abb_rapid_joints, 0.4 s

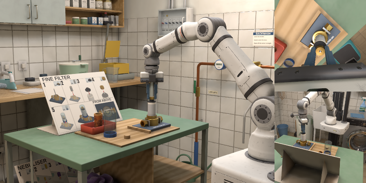R joints 0 39 71 0 70 37, 700 0 166, 0 -1 -100, -59 -80 1, 24. Torso joints 445. Camera -574 1091 441, 78 -61 -15, -62 -79 0
MoveAbsJ [-0.2,38.9,71.3,-0.4,70.0,36.7], vmax, fine, tool0;
g_MoveTo 23.8;
Set_torso [444.9];

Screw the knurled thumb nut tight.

MoveAbsJ [-0.1,38.7,71.8,-0.2,69.5,93.8], vmax, fine, tool0;
g_MoveTo 0.0;
